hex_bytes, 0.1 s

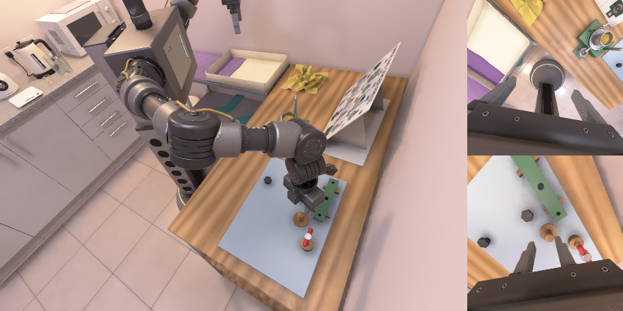R 84 667 329, 0 100 1, 57 1 -82, 39. L -51 352 970, 0 100 0, -7 0 -100, 110. Camera 766, -15 76 64, 98 19 0

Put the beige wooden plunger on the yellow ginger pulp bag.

7F181080480B8057FEA28800800800800800800000
